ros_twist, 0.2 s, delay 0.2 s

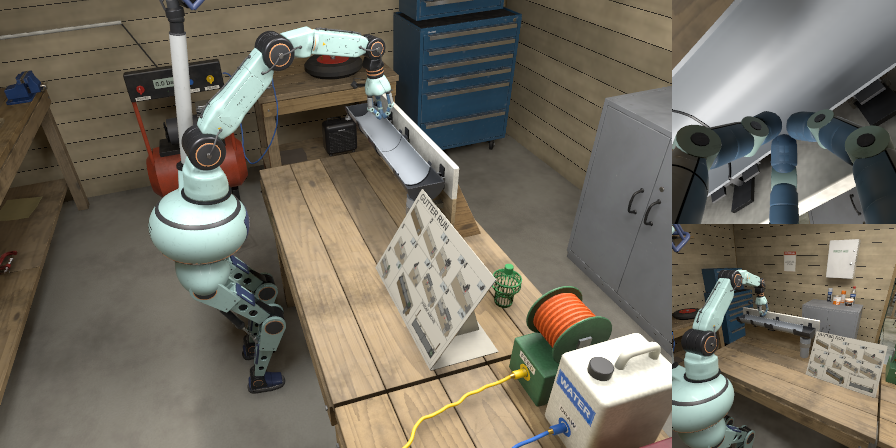R 615 113 296, 13 0 -99, 94 32 13, 5, tips 0 -11 147, 9 6 147, -9 5 147. Base. Camera 27 -1544 1068, 18 79 -58, 96 -27 -6

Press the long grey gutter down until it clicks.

twist: {linear: {x: -0.019, y: 0.082, z: -0.129}, angular: {x: 0.01, y: 0.17, z: 0.27}}
gripper: {position: 0.005}
thumb: {thumb_x: 0.000, thumb_y: 0.000, thumb_z: 0.000}
index: {index_x: 0.000, index_y: 0.000, index_z: 0.000}
middle: {middle_x: 0.000, middle_y: 0.000, middle_z: 0.000}
cmd_vel: {linear: {x: 0.000, y: 0.000}, angular: {z: 0.00}}
